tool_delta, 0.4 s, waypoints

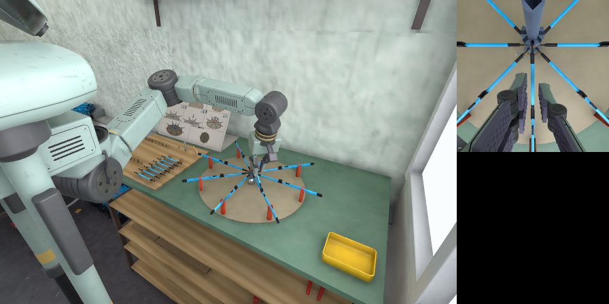R 99 440 662, -5 96 27, 98 0 21, 14. Base. Camera 562, 0 50 87, 100 1 0

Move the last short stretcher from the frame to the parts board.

R497500523 B500500500
